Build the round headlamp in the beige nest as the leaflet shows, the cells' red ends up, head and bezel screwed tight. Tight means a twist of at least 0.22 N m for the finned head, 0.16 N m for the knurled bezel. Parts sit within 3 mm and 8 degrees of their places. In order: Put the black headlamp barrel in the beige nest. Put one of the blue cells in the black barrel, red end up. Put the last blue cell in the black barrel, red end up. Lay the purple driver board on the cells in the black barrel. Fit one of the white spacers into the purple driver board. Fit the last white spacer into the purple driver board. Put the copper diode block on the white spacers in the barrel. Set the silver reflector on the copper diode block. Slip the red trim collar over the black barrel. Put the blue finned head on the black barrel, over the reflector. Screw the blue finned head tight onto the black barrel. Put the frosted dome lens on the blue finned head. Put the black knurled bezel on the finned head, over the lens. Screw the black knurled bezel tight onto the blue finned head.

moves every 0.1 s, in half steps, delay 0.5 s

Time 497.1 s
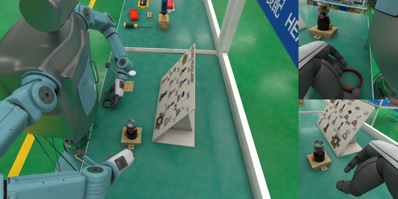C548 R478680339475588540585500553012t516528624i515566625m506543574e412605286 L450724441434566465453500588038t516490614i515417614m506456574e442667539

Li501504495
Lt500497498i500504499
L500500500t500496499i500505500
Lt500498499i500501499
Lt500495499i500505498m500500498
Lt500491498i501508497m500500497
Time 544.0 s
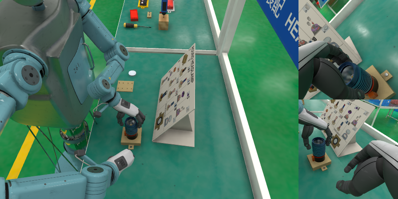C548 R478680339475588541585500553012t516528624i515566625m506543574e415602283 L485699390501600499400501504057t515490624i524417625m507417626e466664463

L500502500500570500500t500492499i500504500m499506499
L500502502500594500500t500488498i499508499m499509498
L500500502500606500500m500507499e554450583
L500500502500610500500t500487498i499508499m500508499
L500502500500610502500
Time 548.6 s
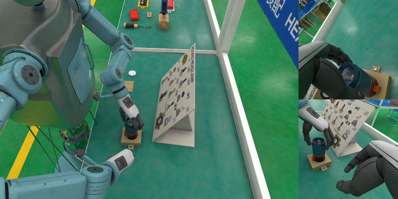C548 R478680339475588540585500553012t516528624i515566625m506543574e415602283 L485699390500600499418501558058t515490625i524416626m506417626e469664478

hold
hold
Lt500497500i500503500m500504500
Lt500495500i500505500m500505500e512490501
L500500500500502500500m500505500
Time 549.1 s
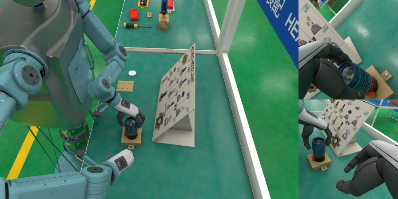C548 R478680339475588540585500553012t516528624i515566625m506543574e415602283 L485699390501600499400501504058t515490625i524416626m506417626e465665464

L500500500500506500500t500496500i500505500m500500499e517486507
L500502500500524500500t500496500i500505500e522486522
L500502500500546500500t500500499i500501500m500502500
L500502502500574502500t500495499i500503499m500505499
L500500502500598502500t501490499i499505499m500507499
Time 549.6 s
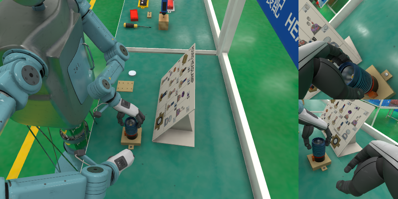C548 R478680339475588540585500553012t516528624i515566625m506543574e415602283 L485699390501600500400501504053t515487625i524420626m506419626e466664463

L500500502500608500500t501487499i499507499m500507499
L500500500500610500500t500488499
L500502500500610502500t500487498i499508499m500507499
L500502500500610502500
L500502500498600502500
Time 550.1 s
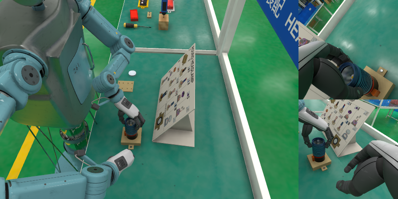C548 R478680339475588541585500553012t516528624i515566625m506543574e415602283 L485699390500600500410501544049t515485624i524422625m506421625e473660472

L502500500498590502500
L502500500500584500500
L502500498500584500500
L500502498500586502500
L500502498500594502500
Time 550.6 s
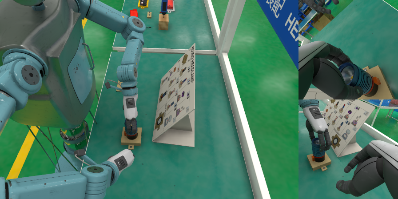C548 R478680339475588540585500553012t516528624i515566625m506543574e415602283 L485699391500600500487500599047t515484624i524422625m506422625e485644486

L498502498500604502500
L498502498500610500500t499487498i500506499
L498500498500610500500
L496500498500594500500
L496500498502572502500
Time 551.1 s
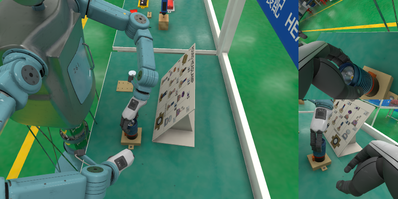C548 R478680339475588540585500553012t516528624i515566625m506543574e415602283 L485699391500600500560500580047t516484624i524423625m506422625e490635478

L496500500502542500500
hold
L498502500502504500500
hold
hold
